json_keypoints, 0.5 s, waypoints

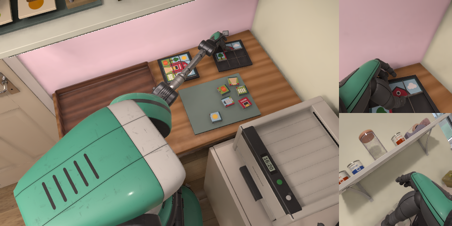R 518 -148 378, 60 78 -15, 79 -56 26, 96, tips 15 -12 123, 21 106 124, 4 106 125, -13 107 122, -28 104 102. L 415 809 43, 68 15 -71, 17 -98 -5, 37, tips 15 -11 125, 15 -80 126, 6 -45 64, -10 -42 57, -22 -42 51. Base. Camera 152 -181 1096, -4 50 -87, 100 -4 -7
{"right": {"points": [445.5, -242.4, 396.0, 471.9, -115.9, 363.5, 563.5, -180.5, 393.4], "thumb": [15.0, -12.0, 123.1], "index": [21.1, 105.6, 124.2], "middle": [4.0, 106.3, 125.3], "ring": [-12.5, 106.7, 121.6], "little": [-28.1, 104.4, 102.2]}, "left": {"points": [332.8, 791.3, 128.8, 419.7, 781.5, 41.9, 410.1, 837.3, 44.5], "thumb": [14.8, -10.9, 124.6], "index": [15.2, -80.2, 125.6], "middle": [6.3, -44.9, 63.9], "ring": [-9.8, -41.5, 57.0], "little": [-21.7, -41.5, 51.5]}, "base": [0.0, 0.0, 0.000]}

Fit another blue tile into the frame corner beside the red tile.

{"right": {"points": [445.3, -242.5, 396.0, 471.8, -116.0, 363.5, 563.3, -180.7, 393.4], "thumb": [14.9, -12.0, 123.1]}, "left": {"points": [325.1, 781.7, 145.7, 406.8, 749.3, 58.5, 411.2, 810.1, 61.3], "thumb": [14.8, -8.7, 124.6], "index": [15.2, -86.0, 125.5], "middle": [6.3, -44.0, 73.1], "ring": [-9.8, -40.5, 64.0], "little": [-21.3, -39.7, 58.0]}, "base": [0.0, -0.1, 0.000]}
